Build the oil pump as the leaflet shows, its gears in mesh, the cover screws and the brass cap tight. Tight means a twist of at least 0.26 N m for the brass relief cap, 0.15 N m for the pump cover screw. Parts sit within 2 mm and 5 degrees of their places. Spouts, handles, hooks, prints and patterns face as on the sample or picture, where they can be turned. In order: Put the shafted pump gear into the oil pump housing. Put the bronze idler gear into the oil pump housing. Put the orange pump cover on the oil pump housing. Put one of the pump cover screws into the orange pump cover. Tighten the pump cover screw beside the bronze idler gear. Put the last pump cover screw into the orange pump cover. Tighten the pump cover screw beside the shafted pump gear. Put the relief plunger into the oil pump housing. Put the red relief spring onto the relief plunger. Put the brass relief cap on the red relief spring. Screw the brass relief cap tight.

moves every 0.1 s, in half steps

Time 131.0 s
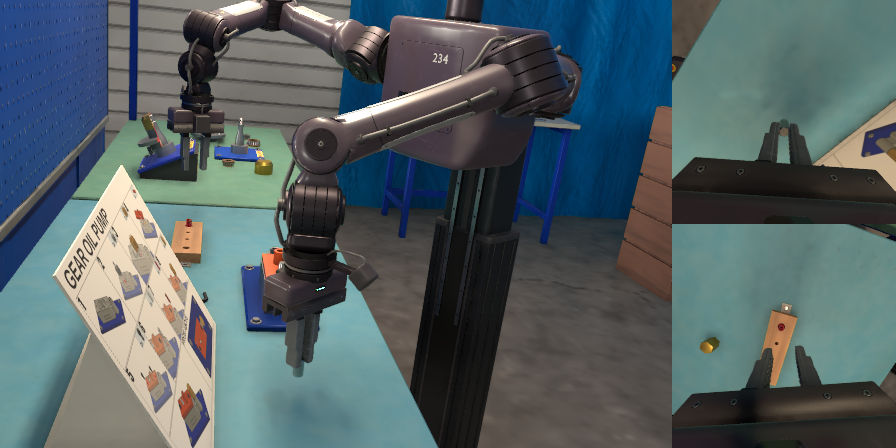C518 R434588598500600500586500551029e464500663 L501612449500600500433500426013e567511469

L481458622500496500500
L481464628500496500500
L480466629502494499500
L481466626502494499500
L479466627500496500500e456476527
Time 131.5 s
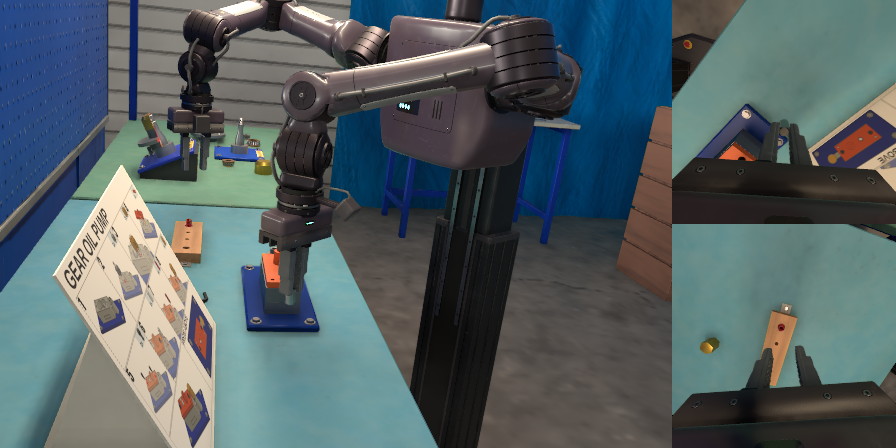C518 R434588598500600500586500551029e464500663 L495601483500600500437500422013e564507471

L481466626500496500500e449468536
L481466628502496499500e446472541
L481466628503494501500e443468550
L481470626e441470557
L483478620500496500500e441486557
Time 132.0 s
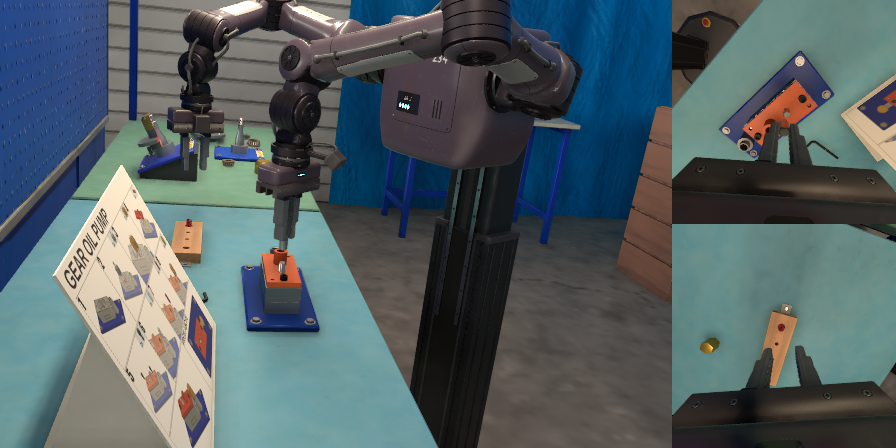C518 R433588598500600500586500551029e464500663 L489593519500600500440500420013e550497484

L483490609500496500500e445486563
L487506589e453494556
L492520566e461512542
L497532541501498502500e473520526
L501538521
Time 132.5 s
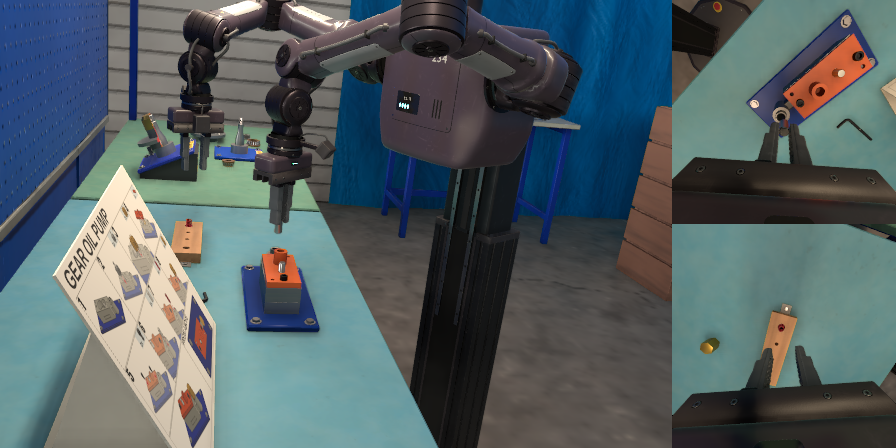C518 R433588598500600500586500551029e464500662 L485596540500600499442500419013e538498496

L501528508
L503516501
L504508499
L502504499
hold
